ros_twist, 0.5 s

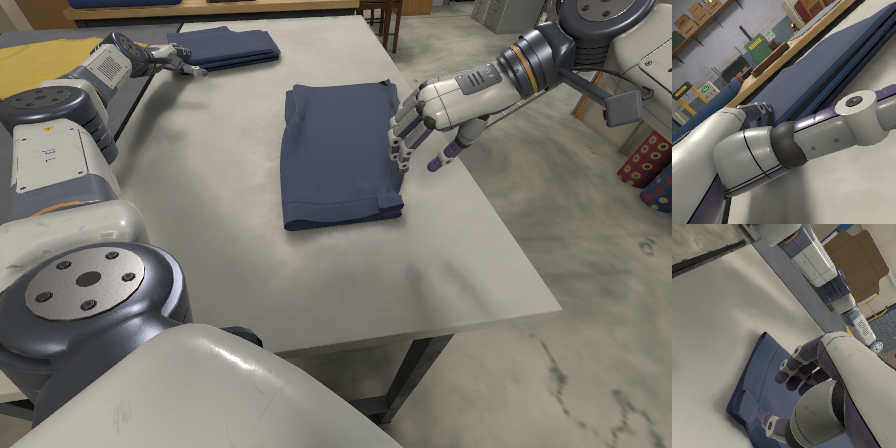R 444 189 108, -4 28 -96, -77 60 21, 32, tips 15 23 124, 21 70 126, 4 71 125, -12 71 122, -28 73 109. L 467 925 2, 35 29 -89, -70 -55 -45, 96, tips 122 -3 32, 25 -133 108, 4 -140 113, -17 -133 109, -35 -118 92. Base. Head 41 49. Camera 108 49 370, 50 44 -75, 66 -75 0

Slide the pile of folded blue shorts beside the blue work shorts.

right_twist: {linear: {x: 0.000, y: 0.000, z: 0.000}, angular: {x: 0.00, y: 0.00, z: 0.00}}
right_gripper: {position: 0.033}
right_thumb: {thumb_x: 0.000, thumb_y: 0.000, thumb_z: 0.000}
right_index: {index_x: 0.000, index_y: 0.000, index_z: 0.000}
right_middle: {middle_x: 0.000, middle_y: 0.000, middle_z: 0.000}
right_ring: {ring_x: 0.000, ring_y: 0.000, ring_z: 0.000}
right_little: {little_x: 0.000, little_y: 0.000, little_z: 0.000}
left_twist: {linear: {x: -0.013, y: 0.021, z: 0.012}, angular: {x: 0.05, y: -0.03, z: -0.03}}
left_gripper: {position: 0.096}
left_thumb: {thumb_x: 0.000, thumb_y: 0.000, thumb_z: 0.000}
left_index: {index_x: 0.002, index_y: -0.011, index_z: -0.011}
left_middle: {middle_x: 0.001, middle_y: 0.004, middle_z: 0.001}
left_ring: {ring_x: 0.005, ring_y: -0.006, ring_z: -0.006}
left_little: {little_x: 0.000, little_y: 0.000, little_z: 0.000}
cmd_vel: {linear: {x: 0.000, y: 0.000}, angular: {z: 0.000}}
head: {pan: 0.00, tilt: 0.00}
